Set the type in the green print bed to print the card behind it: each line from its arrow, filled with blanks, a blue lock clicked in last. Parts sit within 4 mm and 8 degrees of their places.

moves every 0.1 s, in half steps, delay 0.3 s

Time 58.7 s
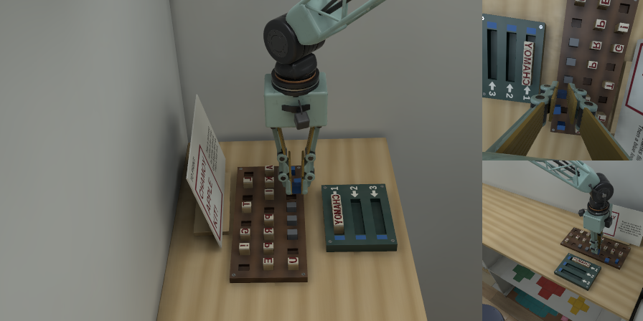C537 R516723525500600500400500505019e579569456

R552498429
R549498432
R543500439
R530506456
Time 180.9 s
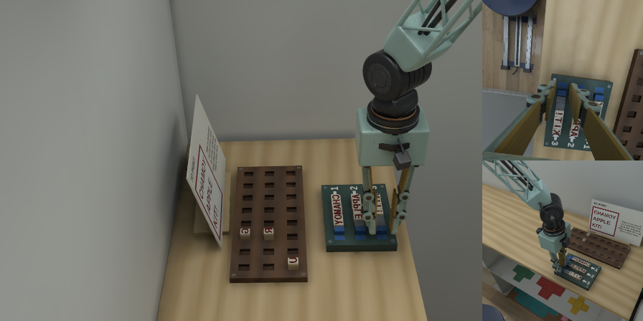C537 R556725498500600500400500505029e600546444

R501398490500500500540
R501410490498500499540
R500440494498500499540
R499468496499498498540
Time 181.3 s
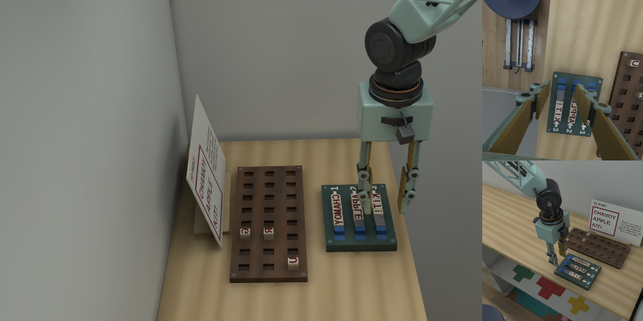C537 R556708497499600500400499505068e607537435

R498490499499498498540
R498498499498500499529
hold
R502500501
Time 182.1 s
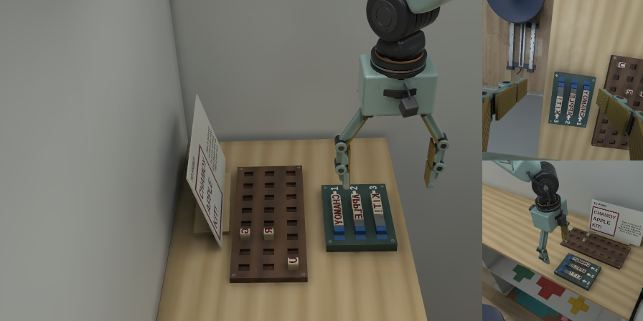C537 R555699496500600499400500505140e610533430

hold
hold
hold
hold
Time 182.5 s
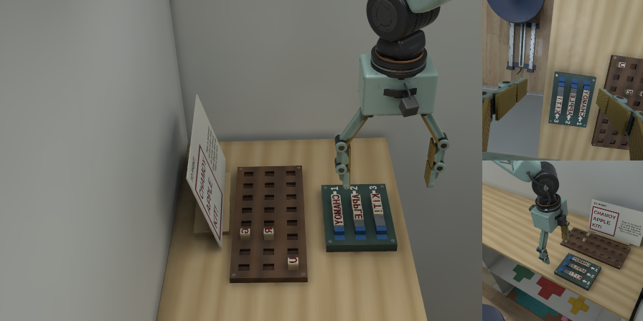C537 R555699496500600499400500505140e610533430

hold
hold
hold
hold
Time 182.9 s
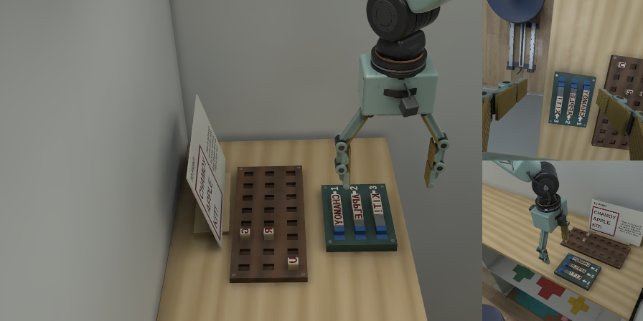C537 R555699496500600499400500505140e610533430

done
